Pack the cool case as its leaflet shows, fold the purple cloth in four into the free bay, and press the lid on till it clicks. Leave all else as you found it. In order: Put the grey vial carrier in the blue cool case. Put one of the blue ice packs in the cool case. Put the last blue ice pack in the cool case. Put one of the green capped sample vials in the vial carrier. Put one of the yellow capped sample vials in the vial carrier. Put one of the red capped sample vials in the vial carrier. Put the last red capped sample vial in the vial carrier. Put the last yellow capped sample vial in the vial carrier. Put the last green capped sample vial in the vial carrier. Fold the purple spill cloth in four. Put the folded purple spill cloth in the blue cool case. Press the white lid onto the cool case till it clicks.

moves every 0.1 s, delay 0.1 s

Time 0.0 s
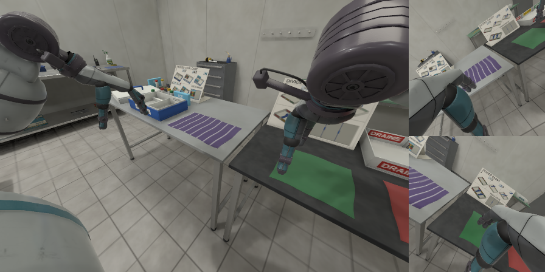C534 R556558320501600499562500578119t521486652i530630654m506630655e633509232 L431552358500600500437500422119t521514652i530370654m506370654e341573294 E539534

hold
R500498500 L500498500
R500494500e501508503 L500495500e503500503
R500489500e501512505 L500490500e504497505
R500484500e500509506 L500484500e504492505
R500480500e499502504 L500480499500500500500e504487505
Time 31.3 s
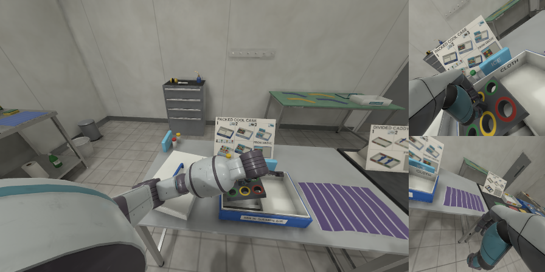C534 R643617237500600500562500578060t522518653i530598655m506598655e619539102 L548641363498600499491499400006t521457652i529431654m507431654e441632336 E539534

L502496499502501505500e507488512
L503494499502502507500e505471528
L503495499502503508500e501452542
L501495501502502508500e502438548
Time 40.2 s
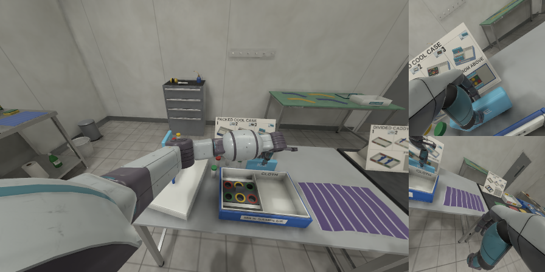C534 R643617237500600500562500578060t522518653i530598655m506598655e619539102 L589650409500600500492500400025t522466653i530421655m506420654e474595360 E539534

L500475500
L501458501e500481507
L500449499e500477509
L496444497e497477510
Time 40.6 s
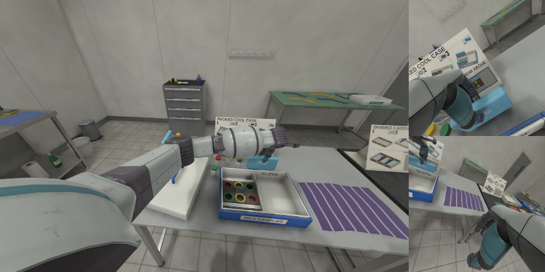C534 R643617236500600500562500578060t522518653i530598655m506598655e619539102 L589643409500600500491500400024t522466653i529422654m506421654e473592361 E539534

L489449494e491481509
L475460489e477486509
L462471484e464492507
L452489479e455501505
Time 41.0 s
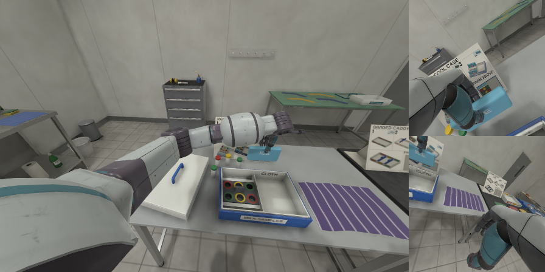C534 R643617237500600500562500578060t522518653i530598655m506598655e619539102 L585623407501600500492500400024t522466653i529422654m506421654e469584365 E539534

L450499478e452504502
L450506477e451505500
L452508478e452504498
L457510480e457503496
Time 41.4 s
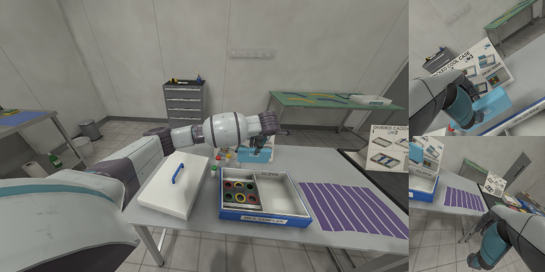C534 R643617236500600500562500578060t522518653i530598655m506598655e620539102 L569621399501600501491501400024t522466653i529422654m506421654e450585366 E539534

L463511483e463502495
L472511487e472501496
L480512491
L490508494
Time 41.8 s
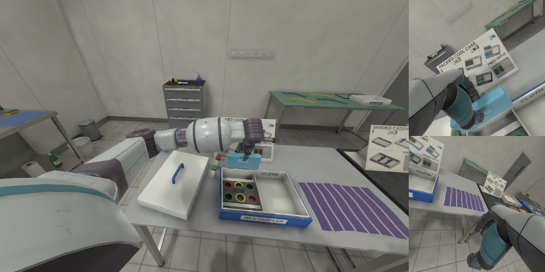C534 R643617237500600500562500578060t522518653i530598655m506598655e620539102 L553625392501600501491501400024t522466653i529422654m506421654e435586365 E539534

L497501498
hold
hold
hold
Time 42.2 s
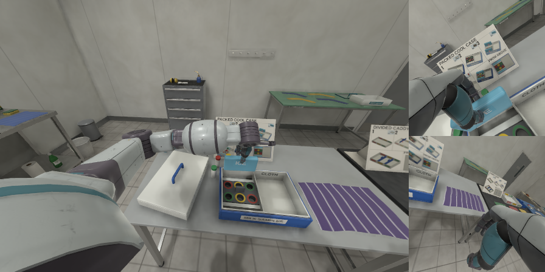C534 R643617237500600500562500578060t522518653i530598655m506598655e619539102 L549627390500600500492500400024t522466653i529422654m506421654e432587364 E539534

hold
L500504498498501502500
L500509496497501503500
L500513497
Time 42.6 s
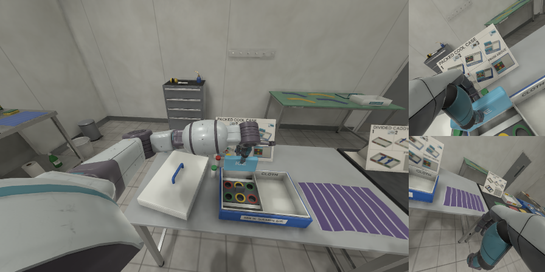C534 R643617237500600500562500578060t522518653i530598655m506598655e620539102 L549628389499600499491499400024t522466653i529422654m506421654e432587364 E539534

L500513500
L499514502
L499515502
L499516502
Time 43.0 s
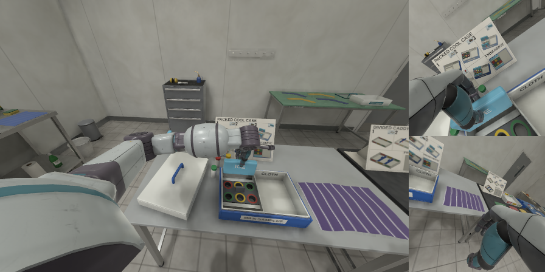C534 R643617237500600500562500578060t522518653i530598655m506598655e619539102 L548634389497600497491497400024t522466653i529422654m506421654e432589363 E539534

L499517501e498503498
L500518500
L500518500
L500519500
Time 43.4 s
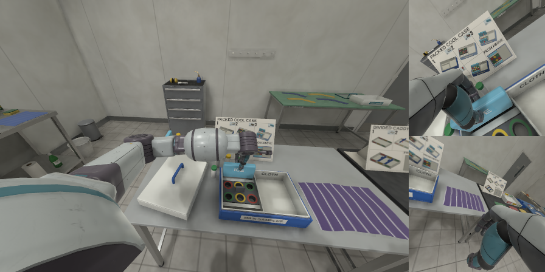C534 R643617237500600500562500578060t522518653i530598655m506598655e619539102 L548641390497600497491497400024t522466653i529422654m506421654e432591362 E539534

L500516501
L500510500
hold
hold
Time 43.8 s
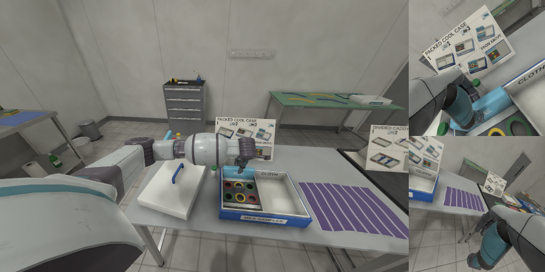C534 R643617237500600500562500578060t522518653i530598655m506598655e620539103 L549648390498600497491497400024t522466653i529422654m506422654e432594361 E539534

hold
hold
L500499501
hold
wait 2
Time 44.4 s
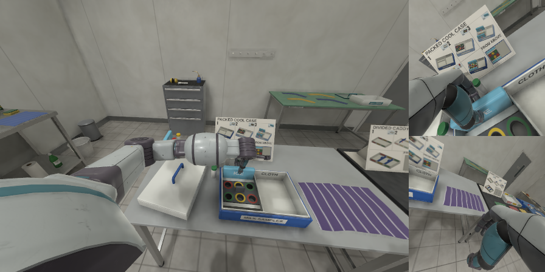C534 R643618237500600500562500578060t522518653i530598655m506598655e620539103 L549647390497600497491497401024t522466653i529422654m506422654e432594361 E539534

L500499500
Lt502469489i501520493m500510496
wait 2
L500500500t501478494i499514496m500507498
Lt500494499i499504499m500502499
Lt500501500i499500500m501500500
Li500499500m500499500
